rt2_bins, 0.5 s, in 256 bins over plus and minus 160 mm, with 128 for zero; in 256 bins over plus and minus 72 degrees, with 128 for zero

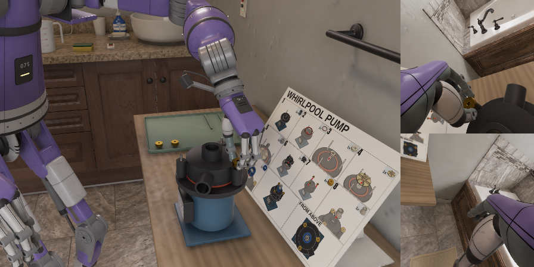R 391 -344 221, 0 0 -100, 100 0 0, 96, tips 15 -12 123, 21 106 124, 4 106 125, -13 107 122. L 610 43 204, 0 1 -100, -87 49 0, 17, tips 16 -30 124, 24 -62 125, 6 -61 124, -10 -40 60. Base. Camera 828 -572 596, -40 80 -45, 89 45 1

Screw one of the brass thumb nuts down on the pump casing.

0 128 128 128 128 128 128 0 128 128 128 128 128 128 128 128 128 128 128 128 128 128 128 128 128 59 247 127 134 131 129 125 129 128 125 130 128 127 126 128 128 128
